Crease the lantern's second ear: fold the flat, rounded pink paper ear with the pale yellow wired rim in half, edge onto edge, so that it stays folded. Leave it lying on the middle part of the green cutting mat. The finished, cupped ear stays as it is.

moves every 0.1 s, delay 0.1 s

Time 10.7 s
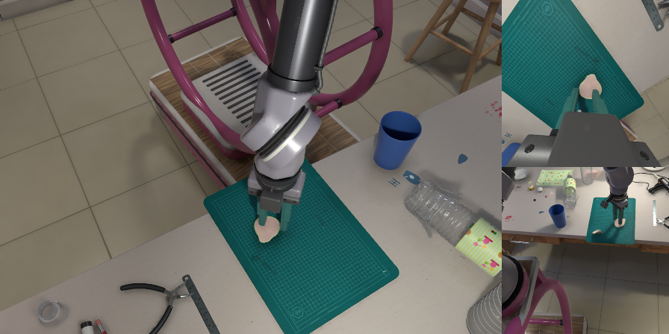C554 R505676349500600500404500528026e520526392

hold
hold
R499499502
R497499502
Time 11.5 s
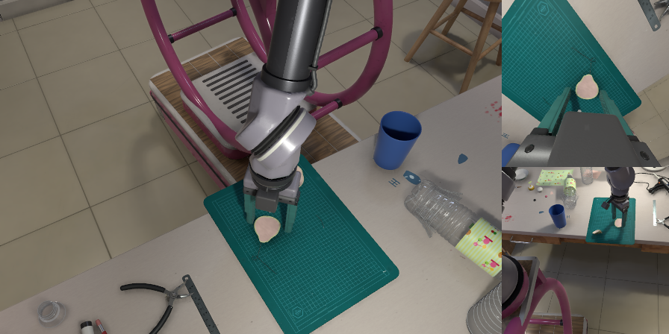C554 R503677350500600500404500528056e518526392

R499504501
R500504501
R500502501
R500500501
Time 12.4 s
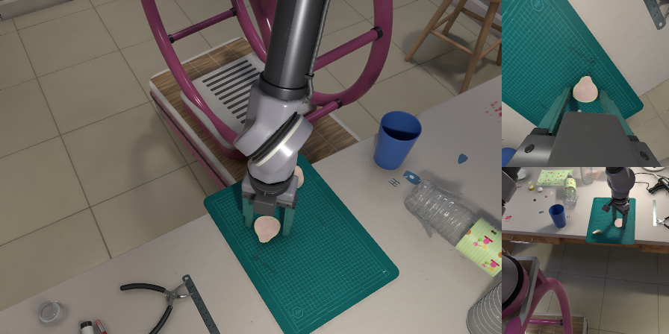C554 R503680350500600500403500525056e517529391

hold
hold
R501499501500499500497
hold
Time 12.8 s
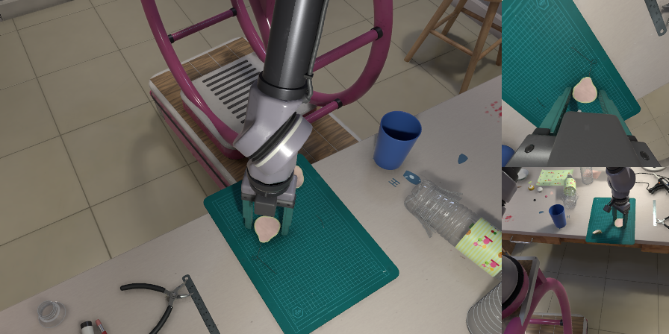C554 R503680349500600500402500521053e517529391

R500499501500500500497
hold
R500498501499500500497
hold
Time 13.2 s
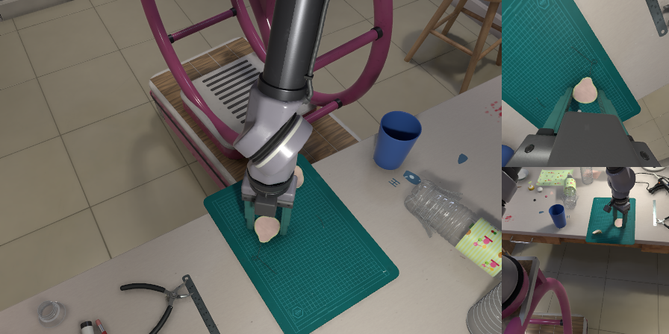C554 R503680349500600500402500521048e517529391

hold
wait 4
R500497501500500500497
R500496501500500500496
R500496501500500500509
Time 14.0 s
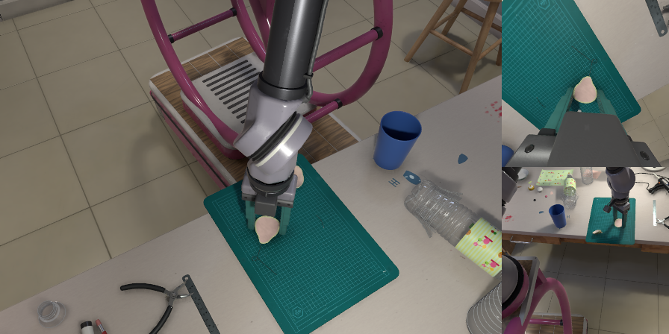C554 R503680350500600500402500521044e516528391

hold
R500495500
hold
R500494500
R500494500
R500495500499500500497
R501499503500500500496
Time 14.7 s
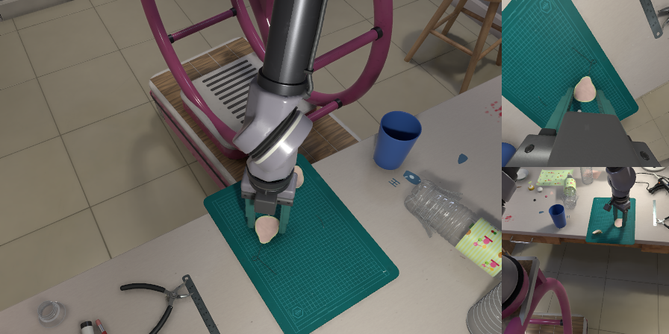C554 R503678349500600499402500521044e517527391

R500498502500500500509
hold
R500497501500500500497
R501496502
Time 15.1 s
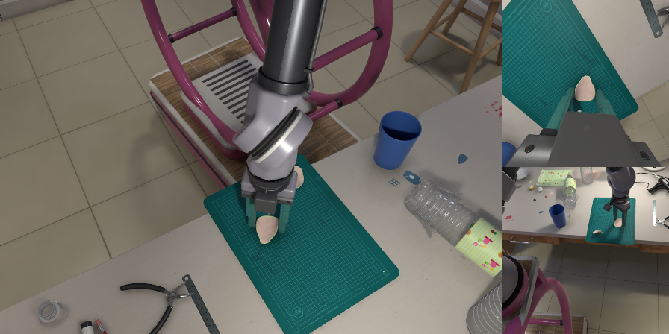C554 R503678349500600499402500521043e516527392

R501496501500500500497
R500497501
R500497501
R500497502500500500497
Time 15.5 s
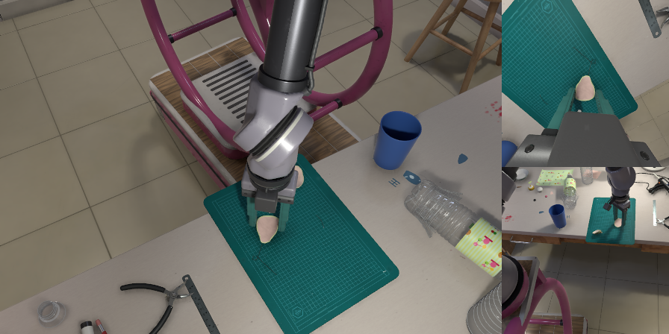C554 R503677349500600499402500521040e517526392

hold
R500498501
R500498501500500500509
R500498501500500500497
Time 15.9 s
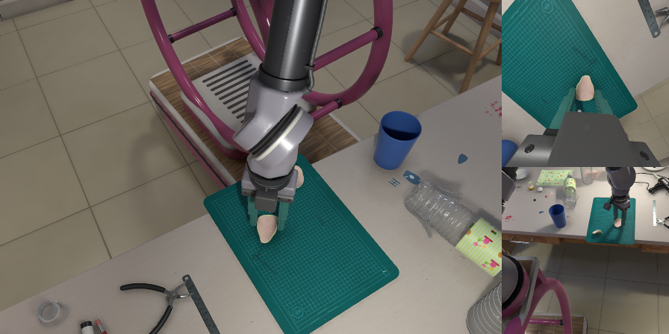C554 R503676350500600500402500521037e517526392

hold
hold
hold
hold
R501499501500500500497
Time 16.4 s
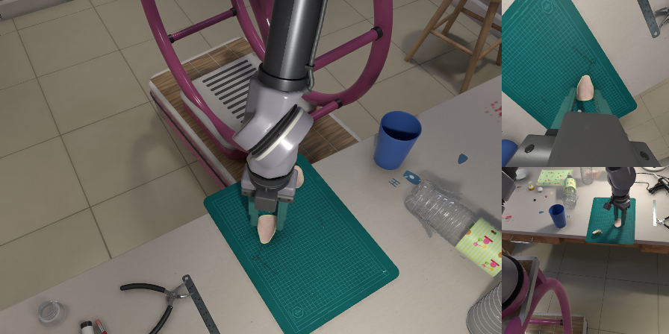C554 R503676349500600500402500521034e517526392

hold
R500499501500500500497
hold
hold
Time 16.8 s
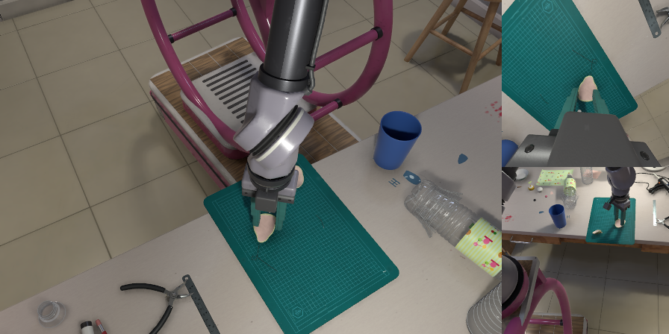C554 R503676349500600500402500521028e517526392

hold
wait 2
R501496501
R501495501
R500495501
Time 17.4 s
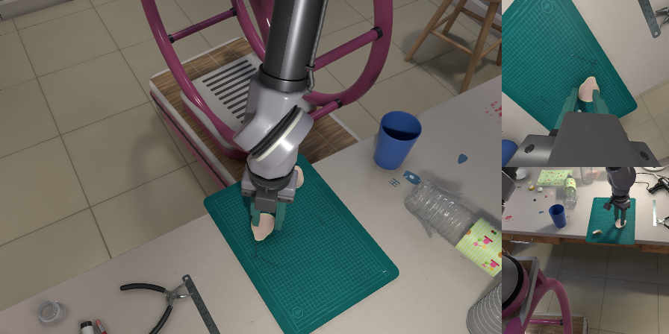C554 R503676349500600500402500521028e517526392

R500495501500500500525
hold
R500497501
R498497502
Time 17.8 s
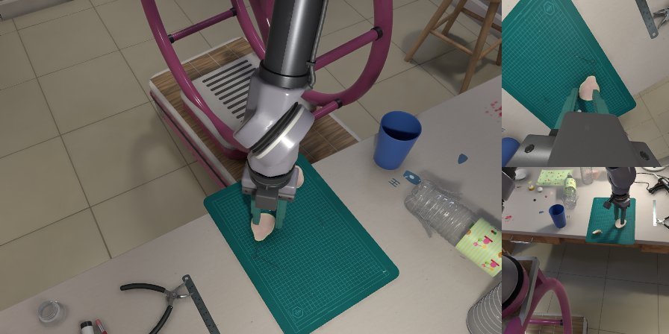C554 R503675349500600500402500521028e517525392

hold
R497498502
R497499502
R496499502
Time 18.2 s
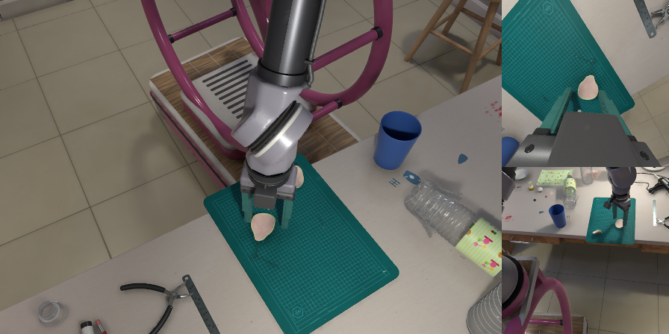C554 R502674350500600500402500521053e516524393

R497500502
hold
hold
R501498501
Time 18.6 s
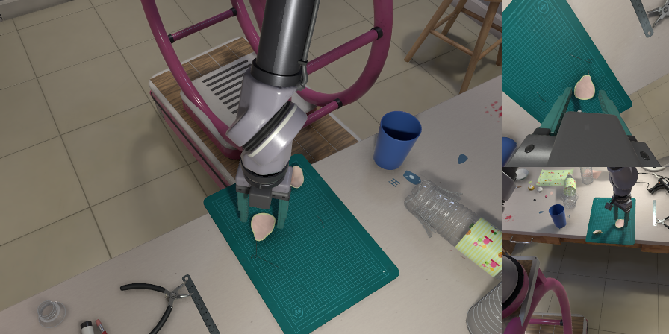C554 R501675350500600500402500521053e515524392

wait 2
R500500502499500498500
R500501502498500495497
R500502502498500493500
R501503501498500493500
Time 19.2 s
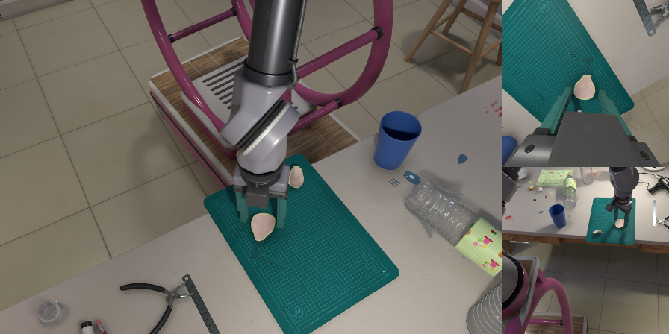C554 R501675350505600498402505521053e511524392

R502504502499500493500
R501503502499500494500
R501502501499500496500
R501502501499500498500
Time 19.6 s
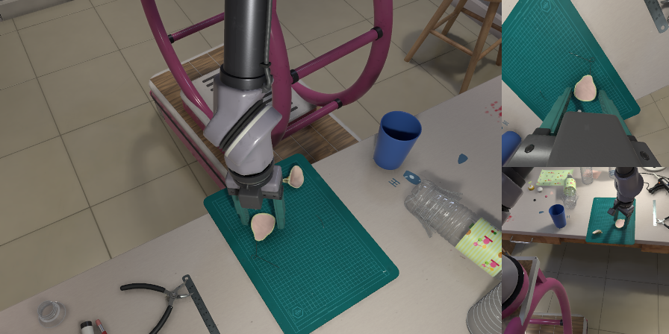C554 R501678351514599497403514520053e499525392

hold
R500500501
hold
R500499501500500500497
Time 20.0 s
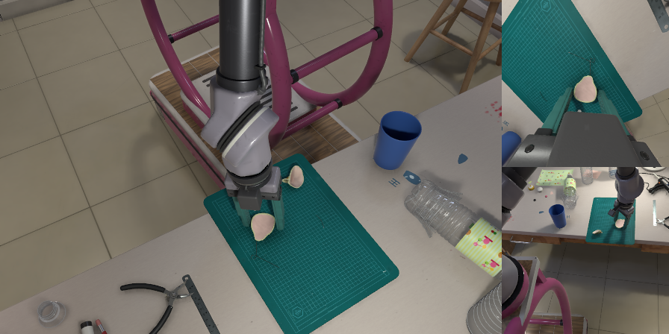C554 R501678351515599496403515520050e497526392

R500499501500500500496
hold
R500498501500500500497
hold
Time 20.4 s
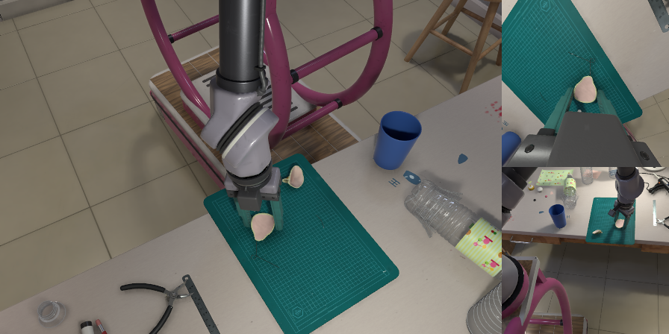C554 R501679351515599496403515520043e497527392

R500498501500500500497
hold
R500499501500500500497
hold
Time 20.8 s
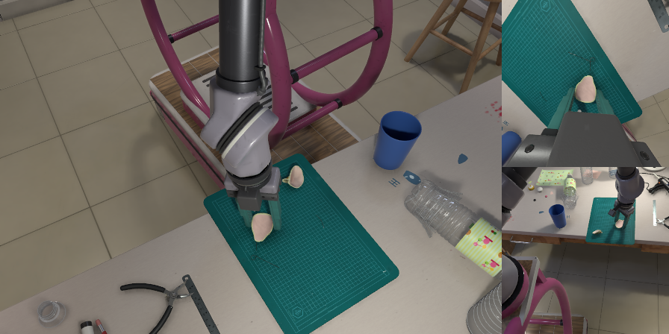C554 R501678351515599497403515520037e497527392

hold
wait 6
R501498501499500500497
R501498501499500500509
R500497501
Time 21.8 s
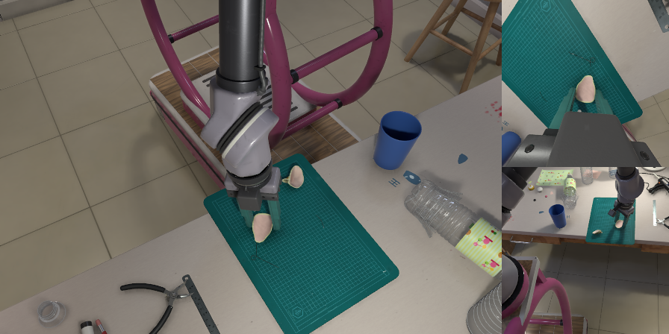C554 R501679351515599496403515520037e497527392

hold
R500497502
hold
R500497501500500500497
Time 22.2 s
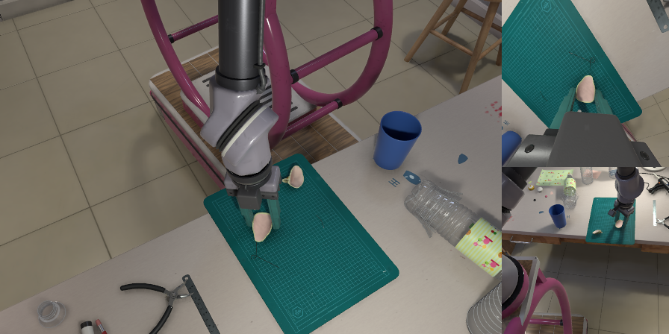C554 R501678351515599496403515520036e496526392

R500497501
R500497501500500501509
R500497501501500502500
R500497501501500503500
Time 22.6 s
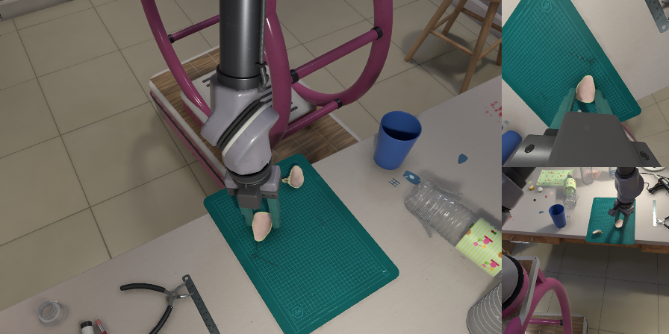C554 R501678351514599496403515520035e497526393

R501497500500500503497
R500497501500500503509
R500497501501500503500
R501497501501500503500
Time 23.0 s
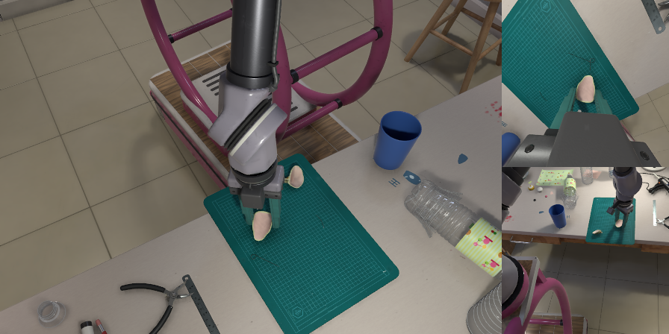C554 R501677351510599497403510520033e502525392

R501497501500500504497
R500498501500500504500
R501498501501500503500
R500498501501500503500
